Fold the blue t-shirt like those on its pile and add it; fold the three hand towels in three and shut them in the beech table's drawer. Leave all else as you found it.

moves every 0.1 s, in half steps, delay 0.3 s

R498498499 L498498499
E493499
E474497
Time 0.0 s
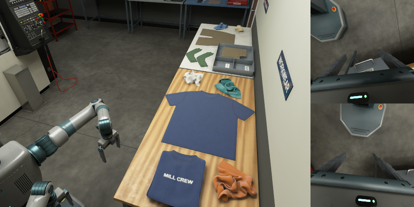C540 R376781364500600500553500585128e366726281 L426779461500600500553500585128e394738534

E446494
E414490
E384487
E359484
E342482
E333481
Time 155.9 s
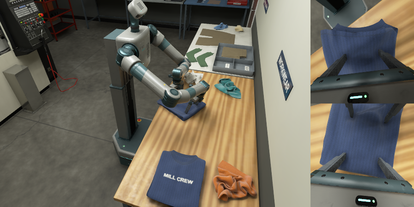C540 R570777571477595520566500575128e523694502 L540778599500600500566499575126e563735675

R469498496500472500500 L444504462498472501500
R469496496500472500500 L446504462500472500500
R469496496500472500500 L448504461500472500500
R469496496498472501500 L450502460500472500500
R473498497501474502500 L456502465498474501500
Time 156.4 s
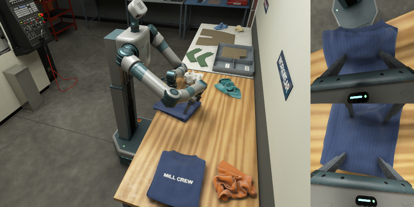C540 R564777570474595516551500586128e523693501 L529778592500600500551500586126e556740666

R477498500501478502500 L462502469499478503500
R481498500500482500500 L468504475499482503500
R485498499498486501500 L476502479498486501500
R489498500 L482502485498490501500
R492498501500494500500 L488502491
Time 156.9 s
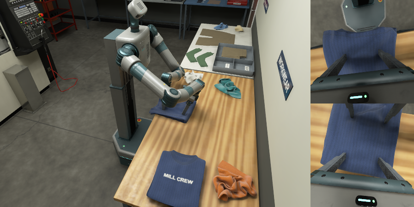C540 R558776569471595511534500594128e522693501 L520778584500600500534499594126e550742656

hold
L495504498500498500500
hold
hold
hold
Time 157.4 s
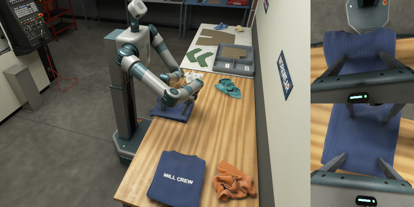C540 R556776569470595508527500596128e522692500 L517778581500600500528500596126e548743653

Le516490503
L498502501
hold
hold
hold
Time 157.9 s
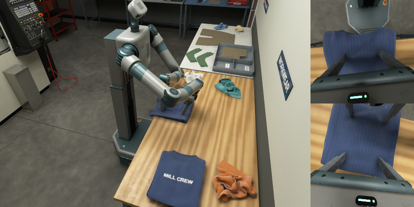C540 R556776569470595508527500596128e522692500 L517778581501600501527499596126e549741652

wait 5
R498496501 L498496501
R500490500 L499486503498500501500e516486498
R501478502499502498500 L501468504e532472495
R501466502500502494496 L505452509498500501497e549456493
R501454502499502492500 L514440516499506503500e566436496
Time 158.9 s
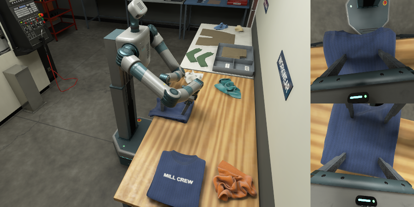C540 R556776569470595508527500596128e522692500 L517777581500600501527499596126e550741652

R500450500498502488495 L524438526499512503500e584418504
R501446497497502486500 L537440538501516502500e600400520
R504446494494504483494 L550442552500518500495e606386537
R503446490493504481500 L561444563500518500500e611370556
R502448487491504480493 L570446573500518500497e610354576
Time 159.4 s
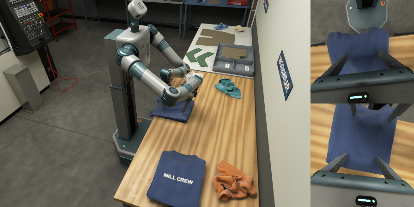C540 R556768568475597508528499596119e522688498 L520767584500600499531501595123e560731651

R502448480493504479500 L577452581501518502500e600346592
R500450477493504481496 L581456586501518502497e576370607
R500452475494504483500 L584462587501518502500
R500458477493502486500 L582466588501520502497
R500468483493502487500 L579474587502520499500
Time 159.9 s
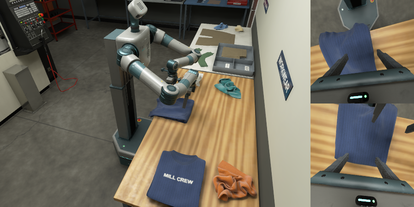C540 R557757565490599504531500595102e519681493 L533757597500600499543501590113e582704662

R500478487 L575478586501520497500
L573482580502522495500
R499494496499500498497 L570486579501526491500
R498498501499500498497 L570488579500528489500
R498498501 L568488580500530489497
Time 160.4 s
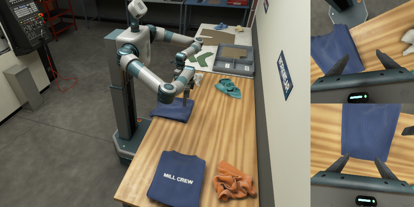C540 R558750561499600500532500595102e515676488 L552750617500600499557501582109e590688693

R497498503500500500500 L567488580502530489500
R498498501 L567488582502530487500
L567488582502530487500e472462606
L567490582500528487497
L567490582500528489500
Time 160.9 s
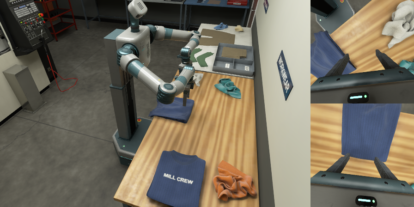C540 R558750561500600500532500595099e515675488 L565748632507600499572496569106e588682711

L568492584500528489500
L568492584502530487500
L566492585502530487500
L564494586502530487500
L563494584500528487497
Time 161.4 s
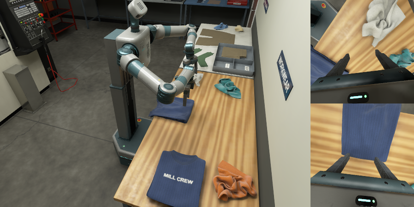C540 R558750561500600500532500595099e515676488 L580746649514599496584490553103e580675734

L556496574500524489500
L545496562501520491500
L532496544500514494500
L521496529501510496500
L509498514
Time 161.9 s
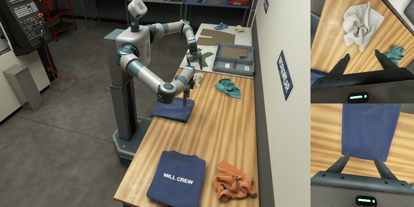C540 R558750561500600500532500595099e515676488 L594746668522597493593482533100e565670755

hold
L500498500
Le504494499
hold
hold
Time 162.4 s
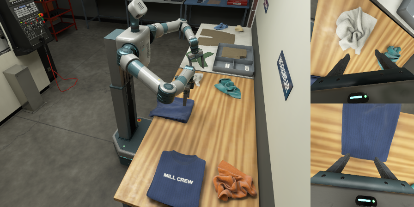C540 R558750561500600500532500595099e515676488 L597746672523597492594480529100e562669759

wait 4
L495498498
R497500497
hold
hold
R497498499
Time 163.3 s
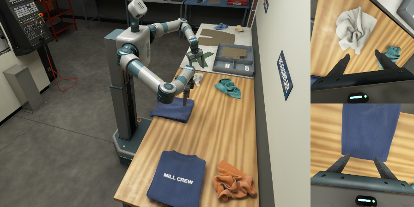C540 R558750561500600500532500595099e515675488 L597746671523597492594480529100e562668759

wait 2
B498499500
B490496500
B480492500
B469489500
B459485500
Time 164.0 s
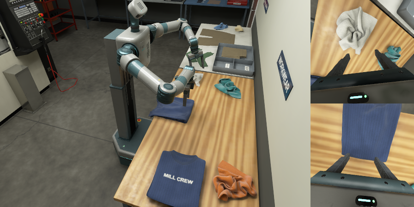C540 R557750561500600500532500595099e515676488 L597746671523597492594480529100e562668759

B450481500
B443479501
B439477501
B436476500
B435476500
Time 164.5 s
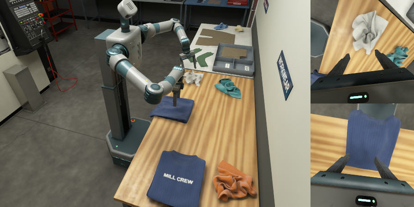C540 R536750560500600500532500595099e496675487 L575745671523597492594480529100e543668758

B436476500
B439477501
B444479501
B450482500
B459484500
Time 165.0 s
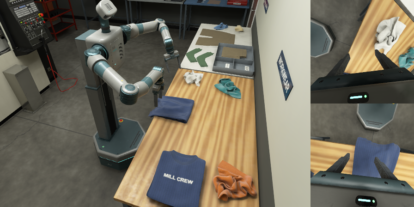C540 R501750560500600500532500595099e462676487 L540745670523597492594480529100e508668758

B468488500
B479492500
L502500499 B490497500
hold
hold
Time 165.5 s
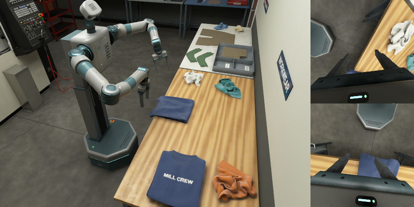C540 R477750559500600500532500595099e436676486 L516745670523597492593480529100e483669757

hold
hold
hold
hold
hold
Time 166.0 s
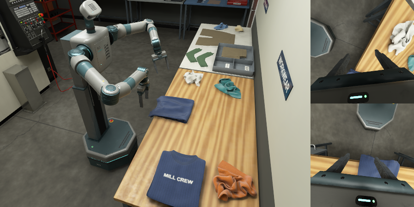C540 R477750559499600500532501595099e434676487 L516746670523597492594480529100e480668757

hold
hold
R495500504502500499500
R493502509504502501500
R490506518510504503500
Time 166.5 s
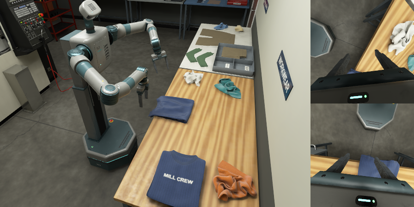C540 R476750559500600500532500595099e433676486 L515746670523597492594480529100e480668757

R486512528515508505500e498510501
R482516540520510508500e499512503
R478518552523514511500e498514501
R476516564528518514500e496522501
R473516573532522514500e494526502
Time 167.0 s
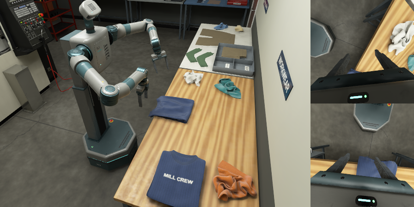C540 R475752564497600507536495593099e433677486 L515746670523597492594480529100e480669757

R473514581538524517500e492530501
R472512588541528520500e490534501
R474506596546534522500e487536500
R478500601547540526500e485540501
R485492603550544527500e484542501
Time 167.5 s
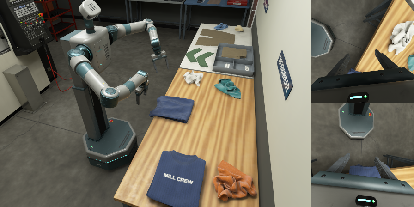C540 R470756579489595531551479583099e432682487 L515746670523597492594480529100e480668757

R496486603551548531500e482546502
R505478600554554534500e480548503
R518474595556560538500e477550502
R533470584554564540500e475552502
R548470572553568543500e474552505
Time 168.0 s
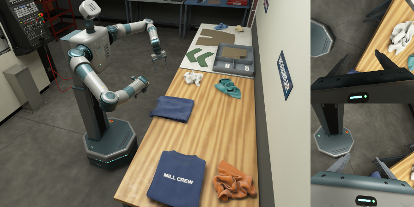C540 R467755599486578562576468557099e430689487 L515745670523597492594480529100e480668757

R562474557553572547500e472554505
R576480541551576550500e470556506
R584488523551578550500e468558507
R589496507549580549500
R588506491547580549500
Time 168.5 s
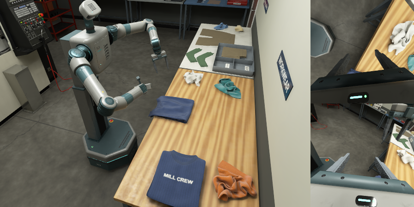C540 R476749615504546588599485504099e426698488 L515745670523597492594480529100e480668757

R582514480544578548500
R572518471544576546500
R562520466543574544500
R549520459542570541500e474546516
R536520458543568538500e474544517
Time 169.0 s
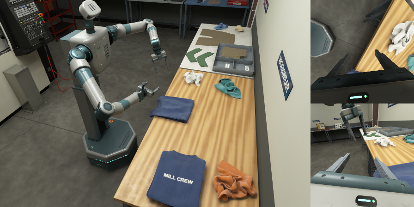C540 R495750616542524587583528452099e420709490 L515745670523597492594480529100e480669757

R524518453542566534500e476542517
R513518451543564532500e475544519
R504518446542562530500e475542519
R496518440543560527500e475538519
R488520436542560523500e477538519
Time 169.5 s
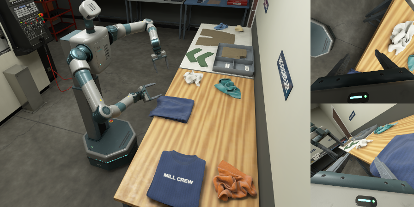C540 R504754607575518564540565435099e414718492 L515746670523597492594480529100e480668757

R479522435540558522500e477536519
R472524433539556520500e479534518
R466524433536554519500e479532518
R460526434533552516500e479530518
R454526436532550514500e479530518
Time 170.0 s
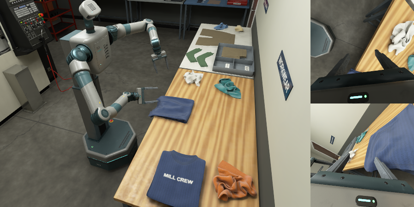C540 R503759595592520533499587450099e409726496 L515746670523597492594480529100e480668757

R450526437530548513500e481526517
R449522439527546512500e483524517
R449522444525544510500e483522517
R448518448522540509500e484522516
R448518455519536506500e486520515
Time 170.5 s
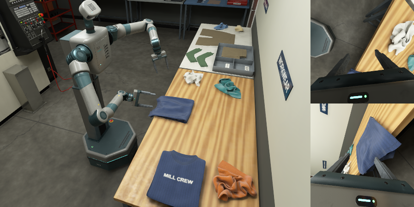C540 R494765581596527504475594478099e404732499 L515746670523597492594480529100e480669757

R451516458515534505500e488518513
R455514463513530506500e489514512
R459512468512526504500e491512510
R465508472510522503500e492510507
R469506479507518502500e494508506
